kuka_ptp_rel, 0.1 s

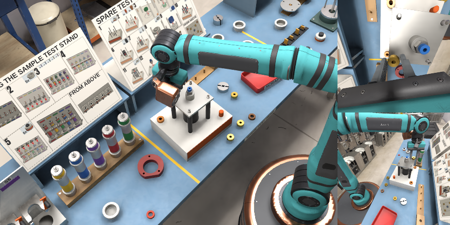R joints -10 -4 99 0 84 -81, 609 93 207, 1 0 -100, -100 -1 -1, 33. Camera 134 782 1216, 35 -49 -80, -86 -50 -7

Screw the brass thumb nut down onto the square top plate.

PTP_REL {A1 -0.01, A2 -0.09, A3 0.09, A4 0.02, A5 -0.21, A6 -11.94}
